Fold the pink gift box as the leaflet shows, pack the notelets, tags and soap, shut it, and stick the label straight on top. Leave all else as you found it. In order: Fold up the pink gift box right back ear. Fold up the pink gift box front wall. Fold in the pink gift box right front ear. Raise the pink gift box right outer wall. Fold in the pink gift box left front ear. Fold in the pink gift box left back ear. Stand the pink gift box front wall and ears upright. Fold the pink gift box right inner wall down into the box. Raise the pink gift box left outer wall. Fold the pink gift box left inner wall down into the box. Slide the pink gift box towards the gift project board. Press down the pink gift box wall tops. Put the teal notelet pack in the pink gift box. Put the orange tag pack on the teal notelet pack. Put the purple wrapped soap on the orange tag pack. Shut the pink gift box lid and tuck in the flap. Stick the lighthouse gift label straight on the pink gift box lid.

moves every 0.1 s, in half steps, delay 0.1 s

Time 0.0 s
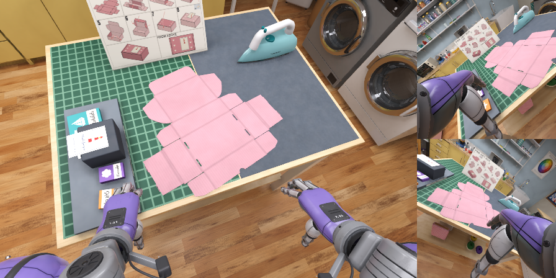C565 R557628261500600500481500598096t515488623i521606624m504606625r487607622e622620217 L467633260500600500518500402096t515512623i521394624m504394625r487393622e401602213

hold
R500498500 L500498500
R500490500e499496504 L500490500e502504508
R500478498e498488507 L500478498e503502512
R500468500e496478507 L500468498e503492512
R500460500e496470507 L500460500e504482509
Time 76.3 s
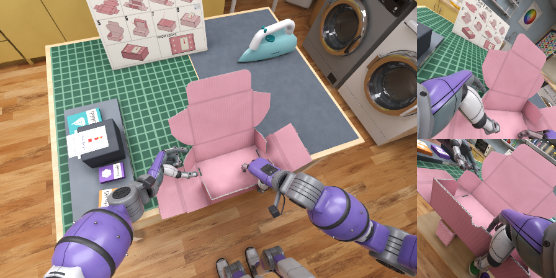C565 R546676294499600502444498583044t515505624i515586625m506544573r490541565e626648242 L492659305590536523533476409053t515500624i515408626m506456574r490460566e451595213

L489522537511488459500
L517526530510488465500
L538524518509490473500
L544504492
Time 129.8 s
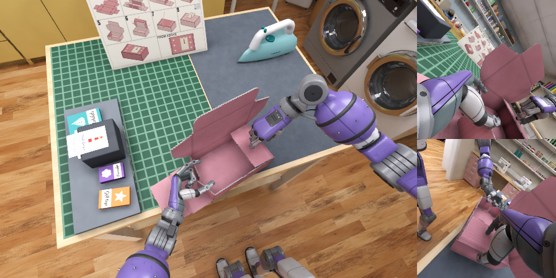C565 R551657319500600500411500455029t515516624i515578625m507543574r490540566e626623288 L505662295585505552552501414043t520493625i517414626m506456569r490459561e464619192

Ri500501501 Li498494500
R499512502500496500500t500505500i500495500 Lm500500502
R498530504500490500500t500511500i500489500 Lt495504499r500500501
R497542505501490498500t500504500i500495499 Li498498499r500500501
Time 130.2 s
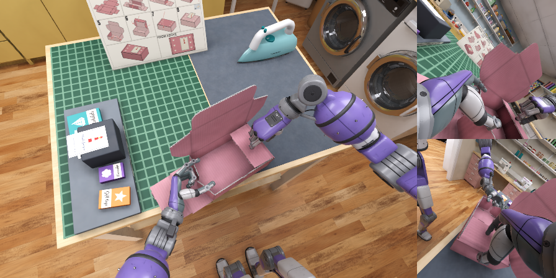C565 R551658319499600500412500453027t515519624i515577625m507543574r490540566e626623288 L505662295585505552552501414048t520496625i517409626m506456572r490460563e464619192

R502538505t501514497i502484497m500500498r500500498 Lt495499500i498503500
R504530506501498498500m500500497r500500497 Lt495497500i498504500m500500498r500499498
R506524505503500495500t501513497i502486497m500500497 Lt495498500i498501500m500500497r500500497
R505526504504500491500t500507499i500493499m500500497r500500497 Lt495501500r500500497
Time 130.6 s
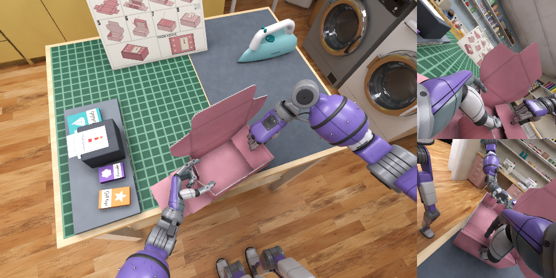C565 R552665320501600501413502450012t516528623i516566624m507543571r490541563e624624287 L505662295585505552552501414046t521494625i517411626m506456570r490459562e464619192

R504522502505500489500i500494499r500501498 Li498498499r500500499
R502518501508500488500t500507499i500494499 Lt495503499m500500501r500500501
R500514500509500486500t501508499i501493499m500501499 Li498498499
R499510502507500490500t501509498i501492498r500500499 Lm500500502r500500502
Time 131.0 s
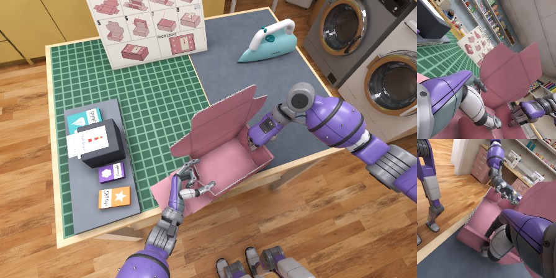C565 R552668320509599506414511450007t515531623i516562623m507543569r490541561e623624288 L505662295585505552552501415047t521496625i518411626m506456570r490459562e464619192

Rt501511497i501491498m500501499 Lt494503500i497497500
Rt501513496i501489497m500500498r500500498 Lm500500502
Rt501514496m500500497r500501497 Lr500500501
Rt501511497i501491498m500500497
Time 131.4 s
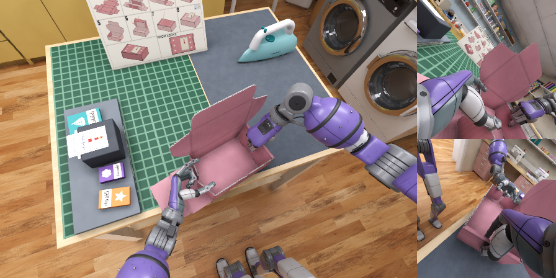C565 R552668320511599508414513450007t516531623i516561623m507544567r490542559e623624288 L505662295585505552552501414049t521497625i517409626m506456572r490459564e464619192

Rt501516495i502487496r500501498 Lt495499500i498501500
Rt502518494i503486495 Lt495496500i498504500m500500498r500500499
R505508504t502519494i503485495 Lt495495500i498505500m500500497r500500497
Rt502520493i503484494m500500501r500500501 Lm500500497
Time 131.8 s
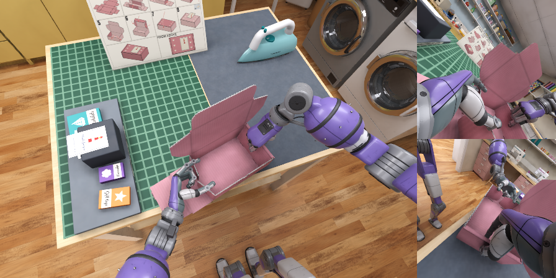C565 R552668321511599508414513450006t516532623i517561623m507544565r490543557e623624288 L505662295585505552552501414045t521494625i517412626m506456571r490459563e464619192

R507508503t502520493i502483494 Lt495500500i498501500m500500497r500500497
Rt502521492i502481493 Lt495502500i498499500r500499498
R507508503496500505500 Lt494503499i497498499m500500499r500499500
R508506506488500516500t503522491i504479492m500500499r500500499 Li498497499m500500501r500500501
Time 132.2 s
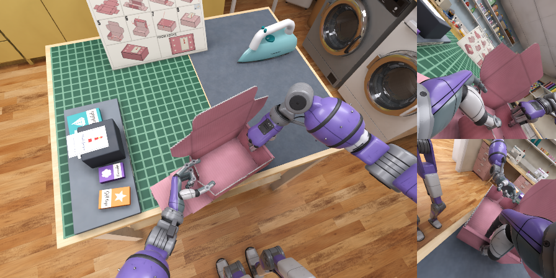C565 R553668321509599507414511450005t515533623i516562624m507544566r490543558e624624288 L505662295585505552552501415046t521495625i517412626m506456568r490459560e464619192

R510502507482502527500t503523491i504478492 Lt494503499m500500502r500501502
R512502508482502529500t503523491i504476491 Lm500500503r500501502
R511500505481500531500t502524490i503473488r500500499 Lr500500502
R509498504481500531500t502524490i503470486m500501499 Li497497500m500500502r500500502
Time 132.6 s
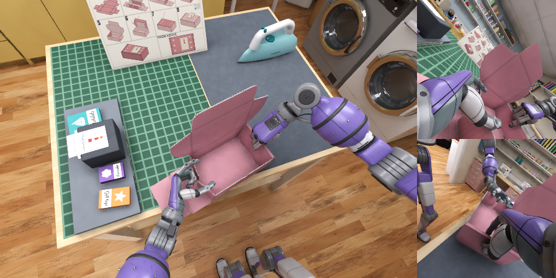C565 R554667321489599494414488451003t517536622i519563625m507544565r490543557e626626286 L505662295585505552552501414047t521496625i518411626m506456571r490459562e464619192

R506496505480500532500t502524490i503468485
R506494505479500534500t503525489i505467484 Lt494503500m500500501
R505496504480500532500 Li498498499m500500501r500500501
R505498504482500529500
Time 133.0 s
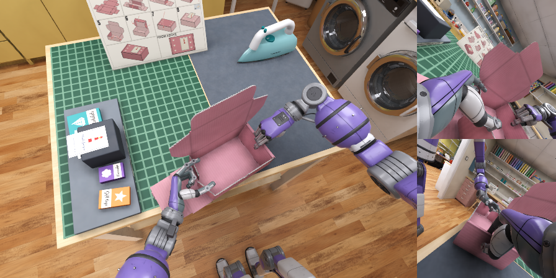C565 R554666321467592480420462454001t515538621i515563625m507545564r490543557e625627284 L505662295585505552552501414049t520497625i517410626m506456572r490459564e464619192

R503498504484500523500 Lt495501500i498499499
R501498503486500520500
R500498500490500515500 Li498498500
R500498500i505473486m500500499r500501499
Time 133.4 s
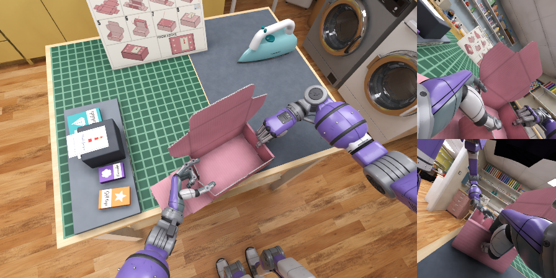C565 R554666322455585472426447458000t515539621i516559624m507545564r490543557e623627284 L505662295585505552552501414049t520497625i518410626m506456572r490459564e464619192

hold
Lt495500499i498500499
R500498500 Lt495496500i498504500m500500499r500500499
R498500499502500496500t503518493i503477489 L501510498t495498500i498502500
R496502498510500485500t502515495i502480491 L501506498t495503500i498496500m500501500r500501500
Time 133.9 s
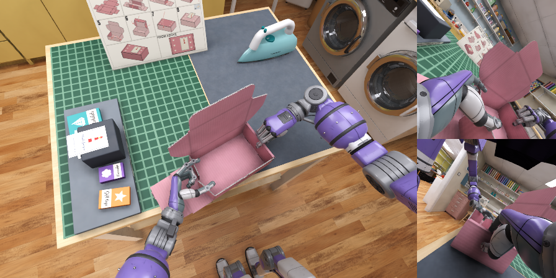C565 R554666322457586473425449458000t516539621i517559624m507545563r490544556e623627284 L505662295585505552552501414046t521495625i518411626m506456572r490459564e464619192

R495502496515500474500t502513496i502482493 L501504498t495509500i498491500m500500502r500500502
R495504496518500471500t502511497i503485494 L501502498t495510499i498491499
R493506497519500469500t503511496i503486494 L500502500t495509499i498493499m500500502
R493506497519500469500t502510497i502488495 Lt495506499i498496499m500500501r500500501
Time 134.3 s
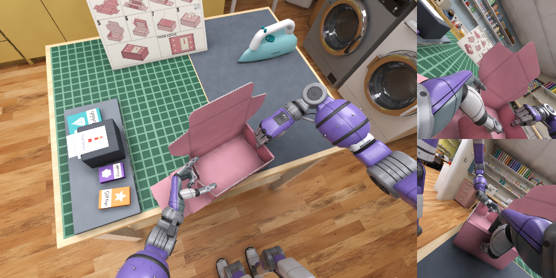C565 R554667322476596485417472452000t516537623i517557624m507545563r490544556e626627284 L506661295585505552552500414061t518505625i517401626m506456574r490459566e463618192

R493506497518500471500 Lt494504499i497497499
R494508495516500472500i501490496 Lt496500500i498500500
R495510496513500477500i501491496 Lt498492502i499507502m500500499r500500499
R495510496510500483500 Lt499485502i500514503m500500497r500500497
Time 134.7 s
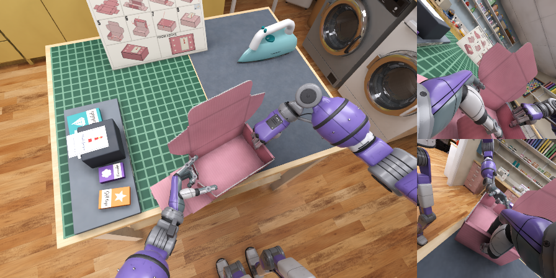C565 R553668321495600497413494451000t516536623i517556623m507545563r490544556e626625286 L506661295585505552552500414064t517507625i516399625m506456574r490460566e463618192

R495514497506500487500 Lt499480502i500519503
R496520498i501493498 Lm500500497r500500497
R497524496 Lm500500497r500500497
R497524496 Lt498501500i499500500m500500497
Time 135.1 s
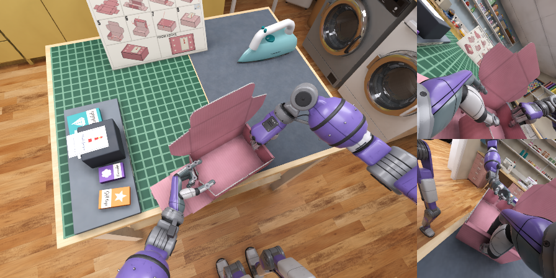C565 R553669321500600501413500451000t517535623i517555622m507545562r490544556e625625286 L506661295585505552552500414037t518489627i516417628m506456570r490459562e463619192

R497526496t500512496 Lt498506499i500494499m500500497r500500497
Lt497509499i499492499m500500497
Lt497509499i499491499m500500497r500499497
Lt497509499i499493499r500499499
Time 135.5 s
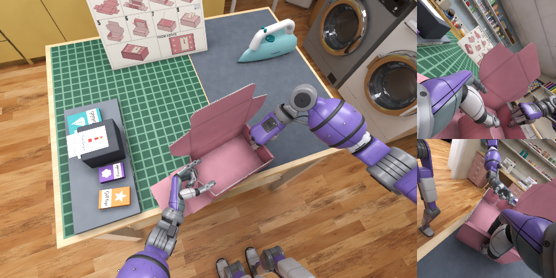C565 R553669321500600501413501451001t517534623i517553622m507546560r490544556e624625286 L506661295585505552552500415047t517495626i515410628m506456566r490459559e463618192

Lt498507499i500495499m500500501r500499501
Lt498503499i500499499m500500503r500500502
Lt498497500i500503500m500500502
Lt498493500i500507500m500499499r500500499
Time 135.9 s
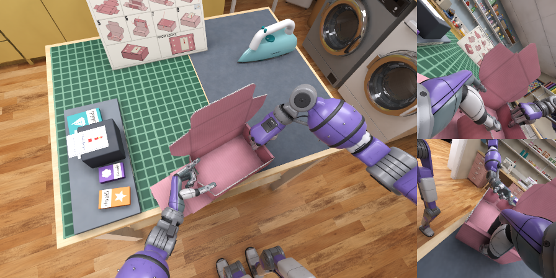C565 R553669321500600501413501451001t517534624i517553622m507546560r490544556e624625286 L505662295585505552552500414049t518498626i516410628m506456568r490459560e463618192

Li500504500m500500497r500499497
Lt497498500i499499499
Lt497503500i499493499m500500497r500499498
Rt500511496i500497499 Lt497507500i499489498m500499499
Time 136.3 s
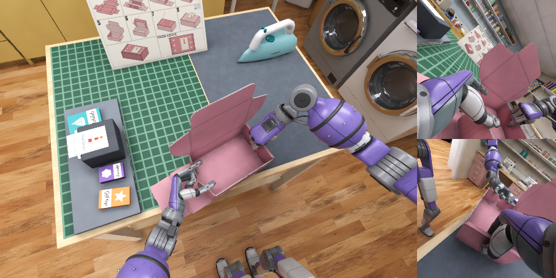C565 R553669321500600501413501451001t517534623i517553622m507546560r490544556e624625286 L506662295585505552552500414042t518494626i515417629m506456565r490458557e463618192

R499522497t500509497i500499500 Lt497507499i500488498m500499501r500500501
R500524496t500507498i500501500 Lt497503499i500492498m500500502r500501502
Rt500506499i500502501 Lt498496500i500499499
Rt499505499i499503501 Lt498493501i500504500m500500499r500500499
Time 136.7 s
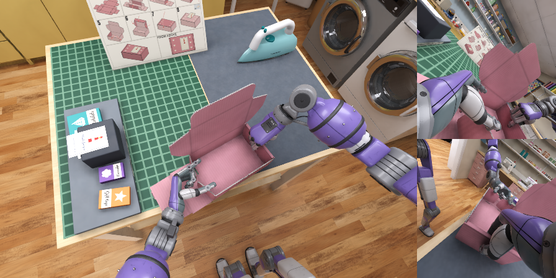C565 R552669321500600501413501451003t516532624i517554623m507545559r490544556e624625286 L506662295585505552552500414048t518497626i516412628m506456566r490458559e463618192

R500522496t499505499 Lt498496500i500501499
Rt499505499i499502501m499500504r500499501 Lt497499500i499497499m500499498
Rt500504499m499499505 Lr500499499
Ri500501500m500499506 Lt497502500i499493499m500500498
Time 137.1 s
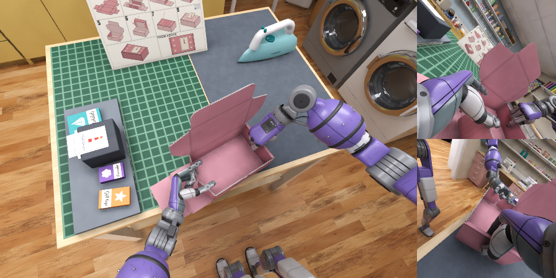C565 R552670321500600501413500451005t516531624i516557624m506545559r490543556e624626286 L506662295585505552552500414043t518494626i515417629m506455564r490458557e463619192

Ri500501500r500500501 Lt497503500i500492499m500500499
hold
Lt498499500i500497499
Rm500499507r500499501 Lt498495500i500502499
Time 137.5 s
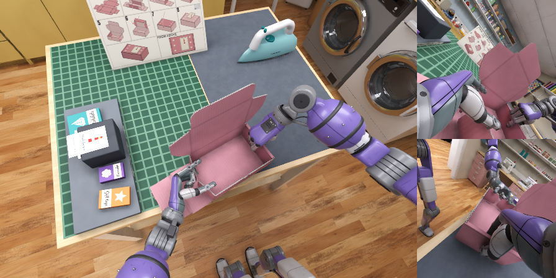C565 R552670321500600501413500451006t516531624i516558624m507545559r490543557e624626286 L506662295585505552552500415048t517496626i515413628m506455563r490457556e463619192

Lt498493500i500504500
Lt498495500i500501499
Lt498498500i500497499r500500499
Lt498502500i500492499
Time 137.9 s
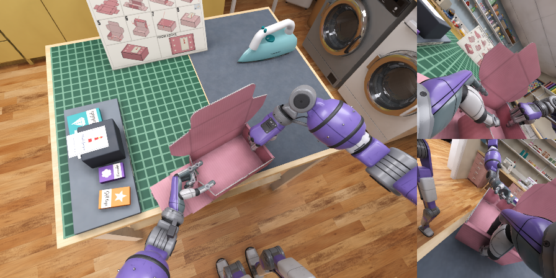C565 R552670321500600501413500451006t516531624i516558624m507544559r490542558e624626286 L506662295585505552552500414039t518492627i516421629m506455563r490457556e463619192

Lt497505499i499490498
Lt497506499i499489498r500500501
Lt497503499i499492498m500500501
Lt498502500i500493499
Rm499500507 Lt498503500i500493499r500501501
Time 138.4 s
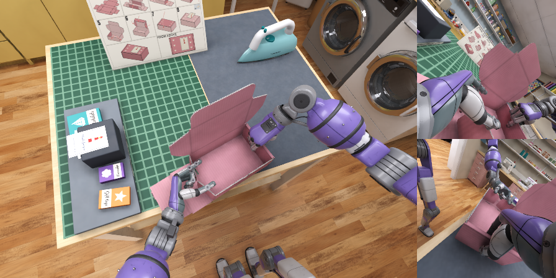C565 R552670321500600501413500451006t516531624i516558624m507544559r490542558e624626286 L506662295585505552552500414046t518496626i515415628m506455563r490457557e463618192

Lt498504499i500492498m500501502r500501501
Lt498502500i500495499r500501502
Lt498498500i500500499r500500501
Lt498499500i500499499m500500499r500500499
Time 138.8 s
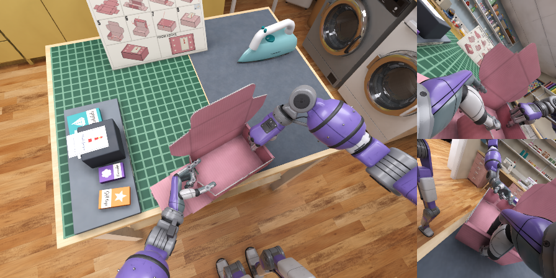C565 R552670321500600501413500451006t516531624i516559624m506545560r490542558e624626286 L506662295585505552552500414048t518497626i516412628m506456565r490458558e463618192

Lt498498500i500499499m500499498r500499498
hold
Lt497501500i499496499
Li499494499
Lt497502500
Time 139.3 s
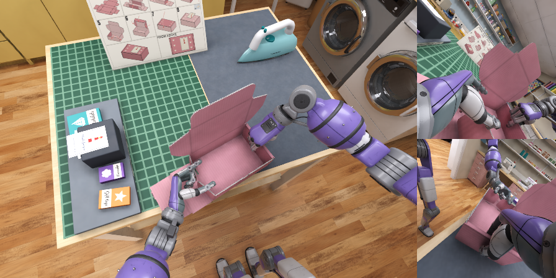C565 R552670321500600501413500451006t516531624i516559624m506545560r490542558e624626286 L506662295585505552552500414046t518496626i515415628m506455563r490457556e463618192

Lt498499500i500496499
Lt498498500i500499499
Lt498496500i500501499
Li500499499m500500499
hold
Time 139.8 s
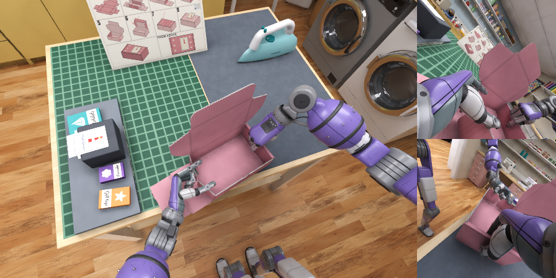C565 R552670321500600501413500451006t516531624i516559624m506545560r490542558e624626286 L506662295585505552552500414043t518494626i516418629m506455563r490457556e463619192

Lt497500500i499495499
Lt497502500i499493499r500500499
Lt497503500i499492499
hold
Lt498498500i500497499
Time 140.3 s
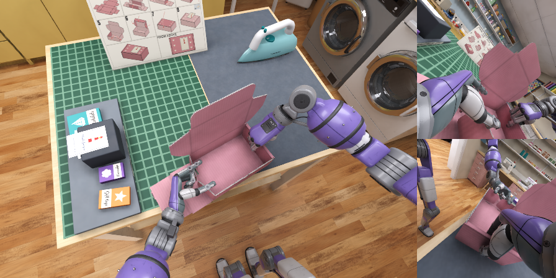C565 R552670321500600501413500451006t516531624i516559624m506545560r490542558e624626286 L506662295585505552552500414046t518496626i515414628m506455563r490457556e463619192

Lt498495500i500502500
Lt498494500i500503500
Lt498496500i500500499
Lt498499500i500496499
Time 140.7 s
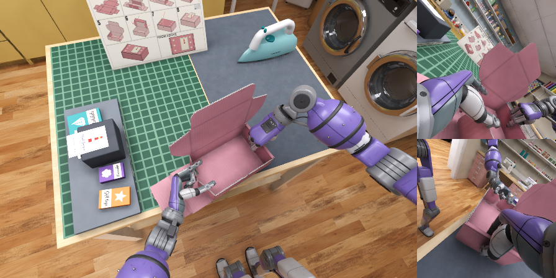C565 R552670321500600501413500451006t516531624i516559624m506545560r490542558e624626286 L506662295585505552552500414040t518492627i516419629m506455563r490457555e463619192

Lt498502500i500493499
Lt497503500i499491499
hold
Li500494499
Lt498497500i500499499
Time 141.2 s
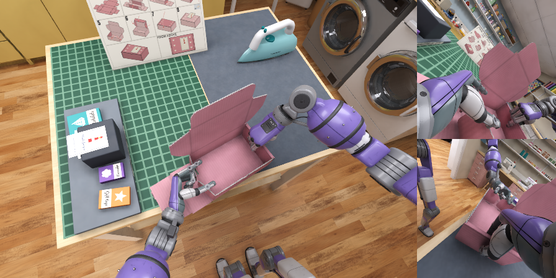C565 R552670321500600501413500451006t516531624i516559624m506545560r490542558e624626286 L506662295585505552552500414045t518495627i515415628m506455563r490457555e463619192

Lt498496500i500502500
Lt498496500i500501499
Li500498499
Lt498499500i500495499
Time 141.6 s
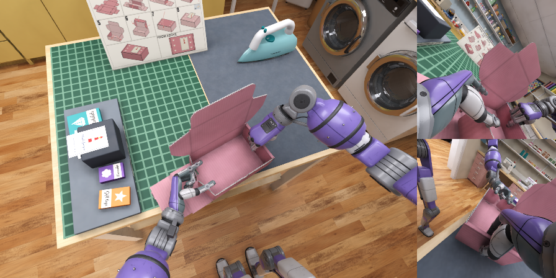C565 R552670321500600501413500451006t516531624i516559624m506545560r490542558e624626286 L506662295585505552552500414039t518492627i516420629m506455563r490457555e463619192

Lt497500500
Lt497501500
Li499494499
hold
hold
Lt498498500i500496499
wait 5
Lt498500500
Li500495499
hold
hold
R503510499t500504499i500501500m500500504r500500501
R504498500t499500500i500505501r500500502
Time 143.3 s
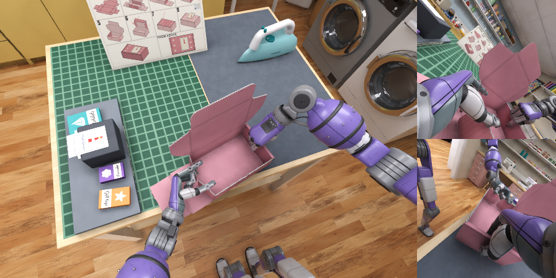C565 R552669321500600501413500451006t516531624i516559624m506545561r490542558e624626286 L506662295585505552552500414041t518493627i516419629m506455563r490457555e463619192

R504490500t499492500i499512501m500499508r500499505 Lt497499500
R504480500t500486500i499516501m500500508r500499506 Li499496499
R502468501m500499506r500499505
R499456502m500500502r500499503 Lt498498500
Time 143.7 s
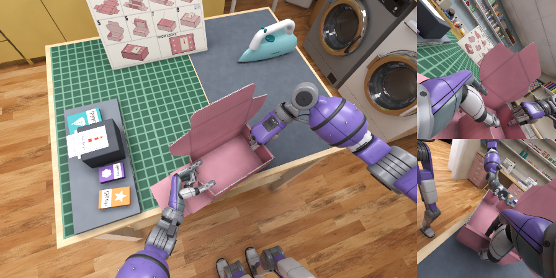C565 R553665321500600500413500450025t515520624i515574625m506544569r490541564e625624287 L505662295585505552552500415040t517493627i516420629m506455563r490457555e463619192

R488442497500510500500m500500505e507486512
R476434490500522500500i500501500r500500501
R448458475500534500500m500500504
R427496463497536501500 Li500495499
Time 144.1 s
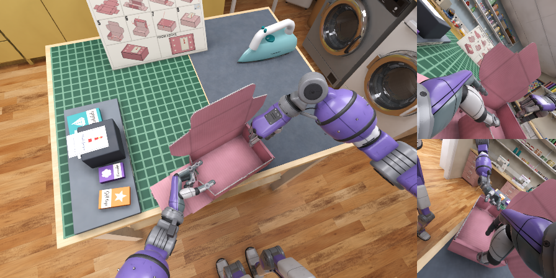C565 R548653319500600501407501463028t515517624i515577625m506544574r490540566e625623288 L506662295585506552552500414039t518492627i515420629m506455563r490457555e463619192

R431534462497530501500 Lt498500500i500495499
R452558475500522500500 Li500495499
R477582489500512500500
R491594496
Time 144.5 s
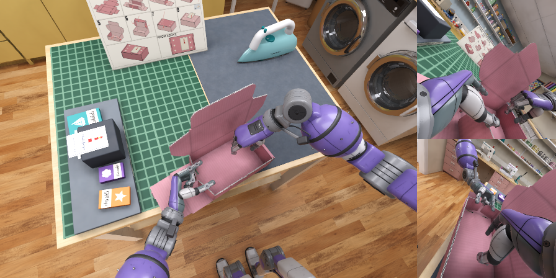C565 R537661313501600500402501479028t515517624i515577625m506544574r490540566e621628285 L505662295585505552552500414040t518492627i516420629m506455563r490457555e463619192

R500582500
R501554498
R501532498502500501500 Lt498498500i500496499
R500522500
